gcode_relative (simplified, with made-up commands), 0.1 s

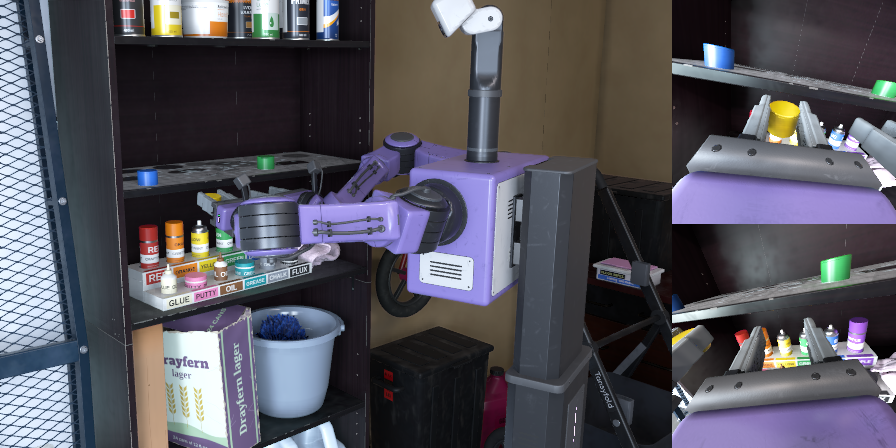R 556 53 1108, 99 -9 7, -9 -100 0, 55. L 590 196 1119, 94 -29 19, -29 -96 0, 38. Base. Camera -499 1412 1422, 52 -83 -22, -85 -53 0

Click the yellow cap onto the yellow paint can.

T1 G91 G1 X-1.2 Y-9.7 Z21.2 A0.1 B0.4 C-2.1 S55.1
T2 G91 G1 X14.1 Y-15.3 Z-8.4 A-0.3 B-0.9 C-0.4 S28.3
